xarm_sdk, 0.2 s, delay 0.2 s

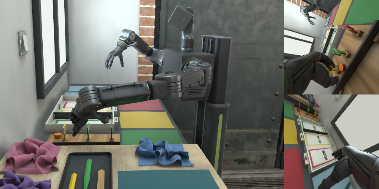R 353 -320 213, 0 0 -100, 90 44 0, 81, tips 13 -10 103, 18 89 104, 3 90 105, -11 90 102, -24 88 86. L 626 358 85, 43 -18 -89, 22 97 -9, 24, tips 13 -21 104, 20 -57 105, 5 -57 105, -8 -34 55, -18 -33 50. Base. Camera 679 1437 501, -26 -93 -25, -96 26 3
right.set_servo_cartesian([353.2, -320.1, 212.7, 179.9, 0.1, 115.9])
right.set_gripper_position(850)
right.move_thumb(12.5, -10.4, 103.3)
right.move_index(17.7, 89.0, 104.3)
right.move_middle(3.3, 89.6, 105.3)
right.move_ring(-10.5, 89.9, 102.2)
right.move_little(-23.7, 87.9, 85.8)
left.set_servo_cartesian([625.5, 357.7, 84.9, -174.2, 26.9, 169.7])
left.set_gripper_position(254)
left.move_thumb(12.7, -20.6, 104.0)
left.move_index(20.2, -57.5, 105.3)
left.move_middle(5.2, -57.0, 104.7)
left.move_ring(-8.4, -33.6, 55.3)
left.move_little(-18.0, -32.7, 50.1)
base.move(0.0, 0.0, 0.0)

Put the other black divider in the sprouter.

right.set_servo_cartesian([352.9, -320.3, 212.7, 179.9, 0.1, 115.9])
left.set_servo_cartesian([625.5, 356.9, 39.0, -174.6, 26.9, 169.7])
left.set_gripper_position(250)
left.move_thumb(12.8, -20.1, 104.0)
left.move_middle(5.2, -56.7, 104.7)
left.move_ring(-8.5, -33.6, 55.3)
left.move_little(-17.7, -32.7, 50.2)
